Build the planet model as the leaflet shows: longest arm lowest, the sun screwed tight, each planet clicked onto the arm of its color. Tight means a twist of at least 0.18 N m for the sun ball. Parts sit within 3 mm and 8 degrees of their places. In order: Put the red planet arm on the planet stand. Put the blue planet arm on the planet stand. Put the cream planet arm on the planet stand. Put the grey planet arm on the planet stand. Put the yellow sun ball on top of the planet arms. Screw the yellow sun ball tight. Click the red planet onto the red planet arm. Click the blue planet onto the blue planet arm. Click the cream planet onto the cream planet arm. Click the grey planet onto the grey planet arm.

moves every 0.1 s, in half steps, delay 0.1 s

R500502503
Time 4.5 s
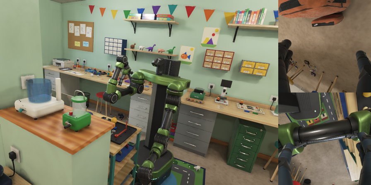C517 R477596626500600500434500425126t500425646i512574647m488574647e450622591 L530750443483588455562545565126t500575645i512426647m488426647e563684536

E510505
E535517
L500500503 E566533
E588544
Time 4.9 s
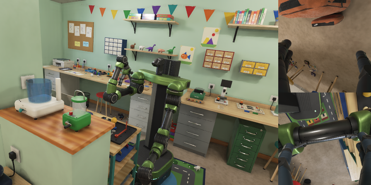C517 R477596626500600500434500425126t500425646i512574647m488574647e450622591 L530750443483588455562545565126t500575645i512426647m488426647e563684536

E590545
E569534
hold
hold
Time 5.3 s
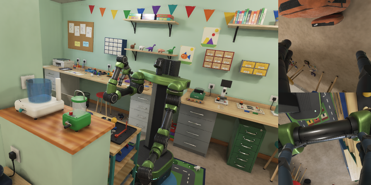C517 R477596626500600500434500425126t500425646i512574647m488574647e450622591 L530750443483588455562545565126t500575645i512426647m488426647e563684536

hold
hold
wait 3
R501500502 L500498500
R501492502e500490500 L500490500e499488498
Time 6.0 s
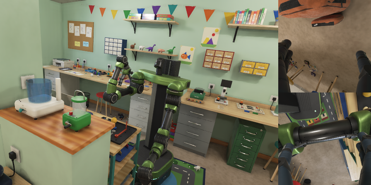C517 R477596626500600500434500425126t500425646i512574647m488574647e450622591 L530750443483588455562545565126t500575645i512426647m488426647e563684536

R501482502e500480500 L501480502e499478498
R500472504e498468501 L501470502e499466498
R500462504e498460501 L501460502e499456498
R500452504e498450501 L501450502e499450498
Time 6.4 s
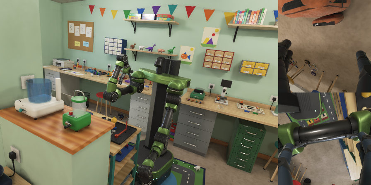C517 R477592626500600500434500425126t500425646i512574647m488574647e450619591 L530746443483588455562545565126t500575645i512426647m488426647e563681536

R501442502e500438500 L500440500e499446498
R501438502e500436500 L501436502e499446498
R501442502e500440500 L501440502e499446498
R499446503e498444501 L501444502e499444498
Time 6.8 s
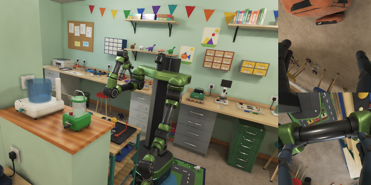C517 R477582626500600500434500425126t500425646i512574647m488574647e450610591 L530737443483588455562545565126t500575645i512426647m488426647e563673536

R499450503e498448501 L499448503e498442497
R499446503e498444501 L498444501e498442497
R502448503e500446500 L498446501e498444497
R502450503e500448500 L500448500e498446497
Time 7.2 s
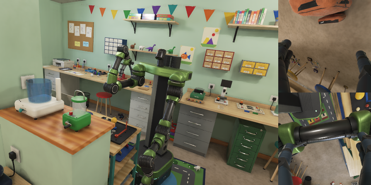C517 R477573626500600500434500425126t500425646i512574647m488574647e450600591 L530727443483588455562545565126t500575645i512426647m488426647e563664536

R502452503e500450500 L501452502e499446498
R501450502e500448500 L501448502e499446498
R499450503e498448501 L501448502e499446498
R499450503e498448501 L501448502e499446498
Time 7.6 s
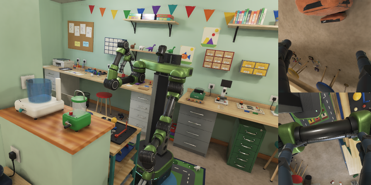C517 R477564626500600500434500425126t500425646i512574647m488574647e450591591 L530719443483588455562545565126t500575645i512426647m488426647e563656536

R499452503e498450501 L501450502e498446497
R501452502e500450500 L501452502e498446497
R502454503e500452500 L501452502e498446497
R502452503e500448500 L501448502e499446498
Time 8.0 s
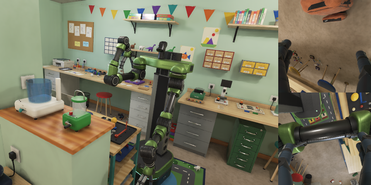C517 R477556626500600500434500425126t500425646i512574647m488574647e450583591 L530710443483588456562545565126t500575645i512426647m488426647e563647536

R500452504e498450501 L499448503e498444497
R499450503e498448501 L499448503e498444497
R499450503e498448501 L499450503e498444497
R501450502e500448500 L501450502e498444497
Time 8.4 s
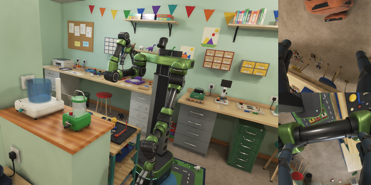C517 R477548626500600500434500425126t500425646i512574647m488574647e450574591 L530702443483588455562545565126t500575645i512426647m488426647e563638536

R502450503e500448500 L501448502e498444497
R502448503e500446500 L501446502e498444497
R502450503e498448501 L501446502e498444497
R499450503e498448501 L501448502e498444497
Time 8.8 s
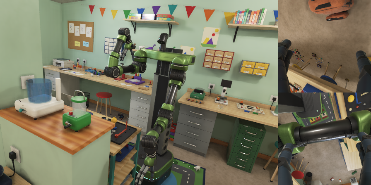C517 R477538626500600500434500425126t500425646i512574647m488574647e450565591 L530693443483588455562545565126t500575645i512426647m488426647e563630536

R499450503e498450501 L501450502e498444497
R499454503e498454501 L501454502e498444497
R502462503e500462500 L499460503e497444495
R502474503 L499472503e497456495
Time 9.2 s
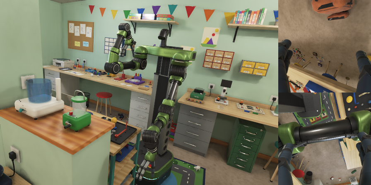C517 R477530626500600500434500425126t500425646i512574647m488574647e450557591 L531684443483588456562545565126t500575645i512426647m488426647e563621536

L499484503
L501494502
hold
hold
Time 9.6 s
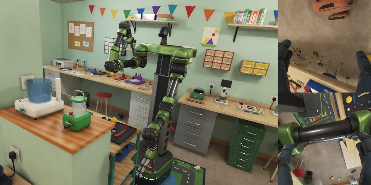C517 R477528626500600500434500425126t500425646i512574647m488574647e450554591 L530682443483588455562545565126t500575645i512426647m488426647e563616536

hold
hold
R500498504 L499496503
R500490504e498488501 L499488503e498486497
R499480503e498478501 L499478503e498474497
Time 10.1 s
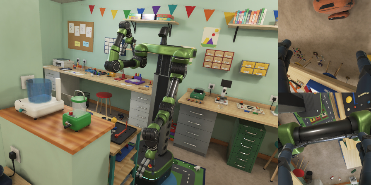C517 R477527626500600500434500425126t500425646i512574647m488574647e450553591 L530681443483588455562545565126t500575645i512426647m488426647e563616536

R501470502e500468500 L501468502e498462497
R502460503e500458500 L501458502e498452497
R502450503e500448500 L501448502e498448497
R500440504e498438501 L501438502e499446498
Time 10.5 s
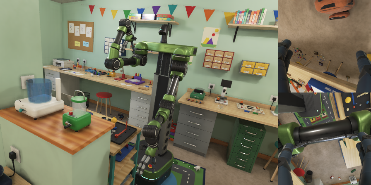C517 R477522626500600500434500425126t500425646i512574647m488574647e450549591 L530676443483588455562545565126t500575645i512426647m488426647e563611536

R500440504e498438501 L501438502e499446498
R500444504e498442501 L501442502e498446497
R500448504e500448500 L501448502e498446497
R501450502e500448500 L499448503e498446497
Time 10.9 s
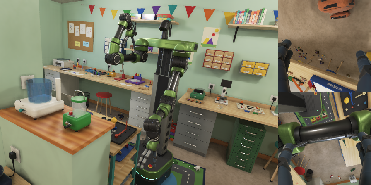C517 R477511626500600500434500425126t500425646i512574647m488574647e450538591 L530666443483588455562545565126t500575645i512426647m488426647e563603536

R501452502e500450500 L499450503e498446497
R501454502e500452500 L499450503e498446497
R500452504e498450501 L501450502e498446497
R500450504e498450501 L501450502e498446497
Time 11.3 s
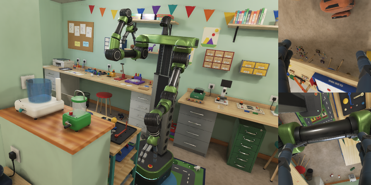C517 R477503626500600500434500425126t500425646i512574647m488574647e450530591 L530657443483588455562545565126t500575645i512426647m488426647e563594536

R500450504e498448501 L501448502e498446497
R502452503e500450500 L501450502e498446497
R502452503e500452500 L501450502e498446497
R502454503e500452500 L502452503e498446497
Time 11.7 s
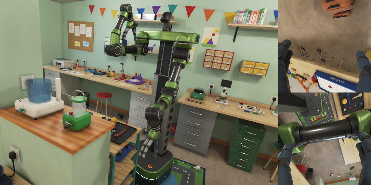C517 R477494626500600500434500425126t500425646i512574647m488574647e450521591 L530649443483588455562545565126t500575645i512426647m488426647e563586536

R500452504e498452501 L500450504e498444497
R500450504e498448501 L500448504e498442497
R500448504e498446501 L499446503e498440497
R500446504e498444501 L501444502e498440497
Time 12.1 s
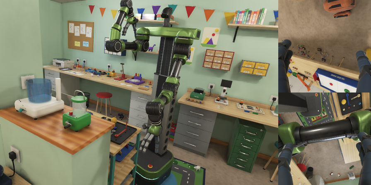C517 R477486626500600500434500425126t500425646i512574647m488574647e450513591 L530640443483588455562545565126t500575645i512426647m488426647e563577536

R499446503e500446500 L501444502e498442497
R501450502e500450500 L501448502e498442497
R501450502e500448500 L501448502e498442497
R502450503e500448500 L499448503e498442497
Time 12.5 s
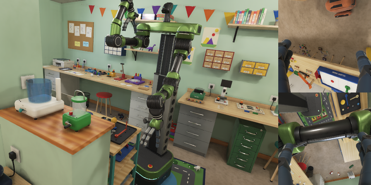C517 R477477626500600500434500425126t500425646i512574647m488574647e450504591 L530631443483588455562545565126t500575645i512426647m488426647e563568536

R500448504e498446501 L499446503e498442497
R500448504e498446501 L499446503e498442497
R500448504e498446501 L502446503e498442497
R500450504e498448501 L502448503e498442497
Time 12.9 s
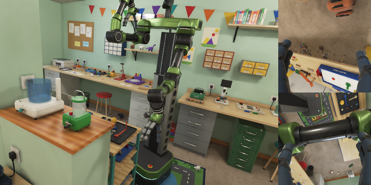C517 R477468626500600500434500425126t500425646i512574647m488574647e450495591 L530622443483588455562545565126t500575645i512426647m488426647e563559536

R500454504e498454501 L502454503e497442495
R502464503e501462502 L501462502e497442495
R502474503 L499472503e497456495
L499482503e497472495
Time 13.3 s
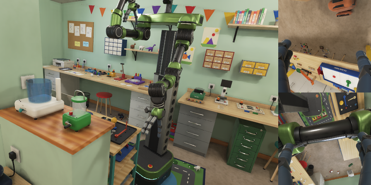C517 R477460626500600500434500425126t500425646i512574647m488574647e450487591 L531615443483588456562545565126t500575645i512426647m488426647e563550536

hold
hold
hold
R496504514505492497500t500505500i500495500m500495500 L503500505500496500500t500494500i500506500m500506500
R492508523515484494500 L505502509502494499500t500488500i500512500m500512500
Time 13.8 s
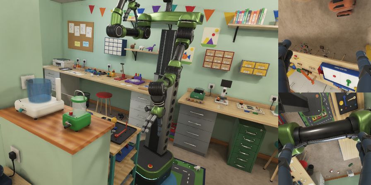C517 R477459626500600500434500425126t500425646i512574647m488574647e450485591 L530613443483588456562545565126t500575645i512426647m488426647e563547536

R483516539526472490500 L509506516503488498500t500488500i500512500m500512500
R475520550538462486500t500504500i500496500m500496500 L509508520503482498500t500489500i500511500m500511500
R462520560549450482500t500504500i500496500m500496500 L513512527506476499500t500489500i500511500m500511500
R450516567556444478500t500504500i500496500m500496500 L515514531508472498500t500489500i500511500m500511500
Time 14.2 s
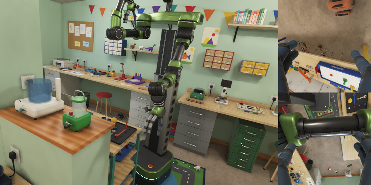C517 R476461630503599510443510419121t500430646i512568647m488568647e450491591 L531614445486589456559543568109t500564646i512438647m488438647e563548537

R437508567564438476500t500504500i500496500m500496500 L519518535508466498500t500489500i500511500m500511500
R425502562571436475500t500504500i500496500m500496500 L522520540511462499500t500489500i500511500m500511500
R412494551573436475500t500504500i500496500m500496500 L524522544511460499500t500489500i500511500m500511500
R404490537573436475500t500504500i500496500m500496500 L528522546513458499500t500489500i500511500m500511500
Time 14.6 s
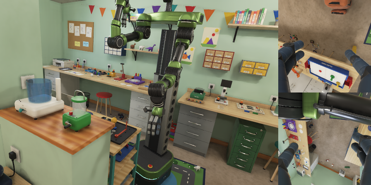C517 R466462642507588548479548415109t500436646i512563647m488563647e453508594 L534617450495591458545539580081t500550646i512452647m488452647e564549539

R396486519573438475500t500504500i500496500m500496500 L528524546513456499500t500489500i500512500m500512500
R389486502574438477500t500504500i500496500m500496500 L527522544513456502500t500488500i500512500m500512500
R384490480575438479500t500504500i500496500m500496500 L525524545513456502500t500488500i500512500m500512500
R380494461575436479500t500504500i500496500m500496500 L525524545512456505500t500498500i500501500m500501500
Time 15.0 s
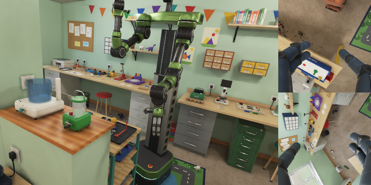C517 R451460647498564577511577437101t500440646i512559647m488559647e459526600 L539620457504593464526534591058t500538646i512463647m488463647e566551540

R380504441576436481500t500504500i500496500m500496500 L525522545508456507500t500492498i500507499m500507499
R384512423576436481500t500504500i500496500m500496500 L527522544505456509500t500496500i500504500m500504500
R390528405574438484500t500504500i500496500m500496500 L528524546505456509500t500492498i500506499m500506499
R400540393572438485500t500504500i500496500m500496500 L527524544508456507500t500485496i500512497m500512497
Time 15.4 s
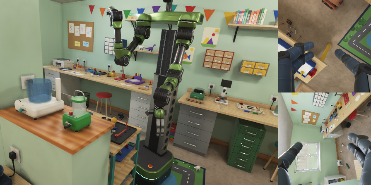C517 R428458639469523592539592490091t500445646i512554647m488554647e468543610 L543625465510596472497528596039t500528645i512472647m488472647e569555544

R411556385567440488500t500504500i500496500m500496500 L527524544513456507500t500497499i500503499m500503499
R424568380564442487500t500504500i500496500m500496500 L526522543517458506500t500492499i500507499m500507499
R438582376560444489500t500504500i500496500m500496500 L527524544516458507500t500507503i500496502m500496502
R451592374556444490500t500504500i500496500m500496500 L527524544514456508500t500506502
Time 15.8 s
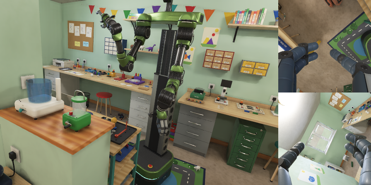C517 R411465620440492580541582539082t500450646i512549647m488549647e478556623 L548629472512597481472522593023t500520643i512479645m488479645e573558548

R464604378552446491500t500504500i500496500m500496500 L527524544509456509500
R477612385548448492500t500504500i500496500m500496500 L527522544508456510500
R490620391546450493500t500504500i500496500m500496500 L527522544506458510500
R500628397544452494500t500504500i500495500m500495500 L526522543506458510500
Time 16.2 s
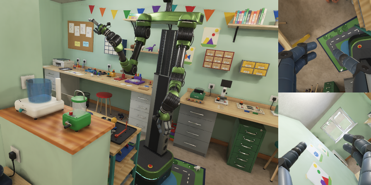C517 R404480598419475552527562573074t500454646i512545647m488545647e487565637 L552633480511599491448514584032t500525645i512476647m488476647e577561553

R511632405543454495500t500504500i500495500m500495500 L524520539503462510500
R519636411540454494500t500505500i500495500m500495500 L522520536503464510500
R530640419538456495500t500505500i500495500m500495500 L519516530502470508500
R538644429537456493500t500505500i500495500m500495500 L516514525504476507500
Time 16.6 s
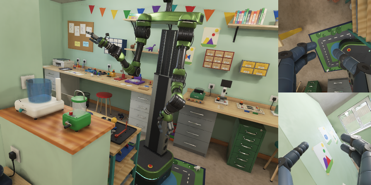C517 R404501580408468521507541591064t500459646i512540647m488540647e495569650 L556636486507600495429508570032t500525645i512476647m488476647e582565560

R547648437537458496500t500505500i500495500m500495500 L511510519503482505500
R554650445536458494500t500505500i500495500m500495500 L508508514502486503500
R561650453534460495500t500505500i500495500m500495500 L505504509
R564648462531460494500t500506500i500494500m500494500
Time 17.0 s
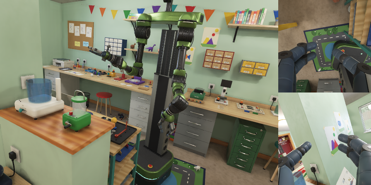C517 R412525567405470491485520597053t500465646i512534647m488534647e502571662 L558638490504600498421504561032t500525645i512476647m488476647e584567564

R567646472531462494500t500506500i500494500m500494500
R571646479528462493500t500506500i500494500m500494500
R576648488527464492500t500506500i500494500m500494500
R579648495526464490500t500506500i500494500m500494500
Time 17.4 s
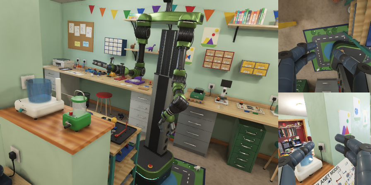C517 R423549561409477465464504593040t500471646i512528647m488528647e508571672 L559638490504600498420504560032t500525645i512476647m488476647e584567565

R582646503525464488500t500506500i500494500m500494500
R585642508525464488500t500506500i500494500m500494500
R587638516523464487500t500506500i500494500m500494500
R591634523523466487500t500506500i500494500m500494500
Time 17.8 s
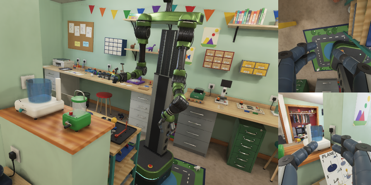C517 R436573559417489445445493583026t500478646i512521647m488521647e513570681 L559638490504600498420504560032t500525645i512476647m488476647e584567565

R593632531522466486500t500506500i500494500m500494500
R597630538523466483500t500506500i500494500m500494500
R600628545522466481500t500506500i500494500m500494500
R604624552521466479500t500506500i500494500m500494500
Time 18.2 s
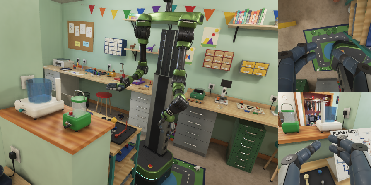C517 R452596563430503429429488570013t500485646i512515647m488515647e516568689 L559638490504600498420504560032t500525645i512476647m488476647e584567565

R605620558519466480500t500506500i500494500m500494500
R604612564518468479500t500506499i500494499m500494499
R604606568518470479500t500503499i500497499m500497499
R602600572518470479500t500510496i500492497m500492497
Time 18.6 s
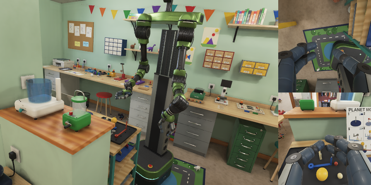C517 R470616572446519418416490553000t500492646i512508647m488508647e520566696 L559638490504600498420504560032t500525645i512476647m488476647e584567565

R594588571516474480500t500517491i500487494m500487494
R583572564513476482500t500523486i500482491m500482491
R566556553509482483500t500516490i500487493m500487493
R550540541507486487500t500508496i500492497m500492497
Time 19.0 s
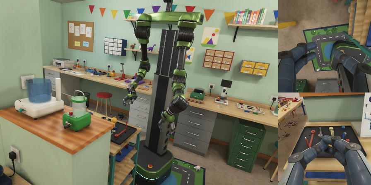C517 R485630582460532414409495540000t500498643i512504645m488504645e522563702 L559638490504600498420504560032t500525645i512476647m488476647e584567565

R531524526t500501499i500498499m500498499
R515514515t500497502i500502501m500502501
Rt500498501
hold
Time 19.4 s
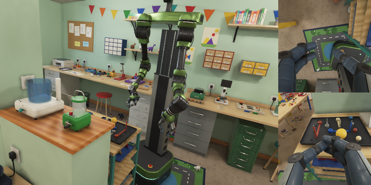C517 R493637588469537413406500533000t500497643i512504646m488504646e523562703 L559638490504600498420504560032t500525645i512476647m488476647e584567565

hold
hold
hold
L500502504
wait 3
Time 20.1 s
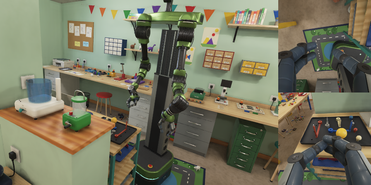C517 R493637588469537412406500533000t500496644i512505646m488505646e523562703 L559638491504600498420504560032t500525645i512476647m488476647e584567565

hold
B502496500
Ri500499500m500499500 B506487500
B512477500
Rt500501500 B517467500
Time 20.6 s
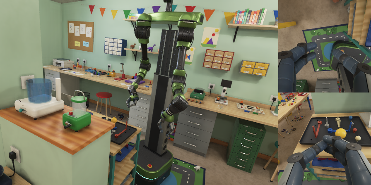C517 R492637589469537413406499533000t500496644i512505646m488505646e521562704 L558638491503600498420504560032t500525645i512476647m488476647e582567566

B521459500
B525451500
Ri500499499m500499499 B528446500
B530442500
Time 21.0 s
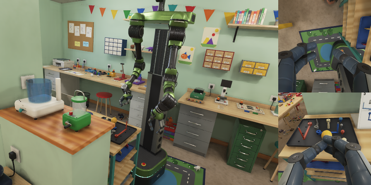C517 R473637594469537413406500533000t500497644i512505646m488505646e503562708 L539638496504600498420504560032t500525645i512476647m488476647e564567570

R501502502 B531439499
B532438499
B531439500
B530442500
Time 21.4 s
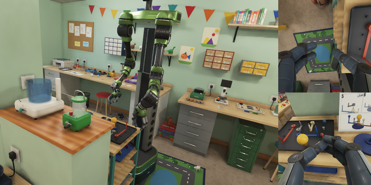C517 R446637600469537413406500533000t500497644i512505646m488505646e475562715 L511638502504600498420504560032t500525645i512476647m488476647e536567577

B527446500
B525452500
B521459500
B517468500
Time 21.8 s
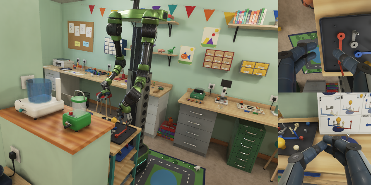C517 R420637607469537412406500533000t500497644i512505646m488505646e451562722 L486638509504600498420504560032t500525645i512476647m488476647e511567583

B511477500
B506487500
hold
L507502501498500501500
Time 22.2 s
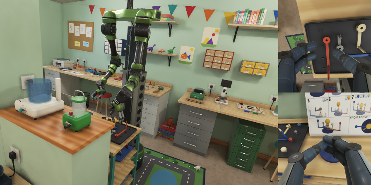C517 R408637610469537412406500533000t500497644i512505646m488505646e439562725 L474638512504600498420504560032t500525645i512476647m488476647e500567586

hold
hold
hold
hold
